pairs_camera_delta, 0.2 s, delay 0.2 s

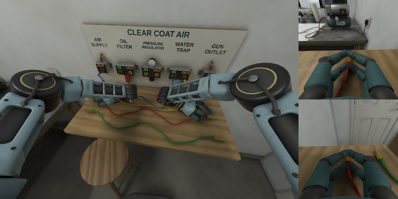R 274 68 525, 92 38 13, -19 69 -69, 0, tips 19 -5 129, 19 3 131, -19 8 131, -19 -10 131. L -291 -6 603, -92 12 38, 20 -70 69, 0, tips 19 3 129, 19 -6 131, -19 -8 131, -19 10 131. Base. Head 4 45. Camera 459, 0 -70 -71

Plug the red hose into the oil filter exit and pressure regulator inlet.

R: position x=-20 y=-45 z=-41 rotation rx=+4.0 ry=-17.5 rz=-4.4 thumb thumb_x=+0 thumb_y=+32 thumb_z=-27 index index_x=+0 index_y=-46 index_z=-53 middle middle_x=+0 middle_y=-49 middle_z=-51 ring ring_x=+0 ring_y=+49 ring_z=-50 | L: position x=+14 y=-21 z=-65 rotation rx=+0.0 ry=+15.9 rz=+2.8 thumb thumb_x=+0 thumb_y=-33 thumb_z=-27 index index_x=+0 index_y=+46 index_z=-49 middle middle_x=+0 middle_y=+48 middle_z=-51 ring ring_x=+0 ring_y=-47 ring_z=-47 | base forward=+0 left=+0 turn_left=+0.0
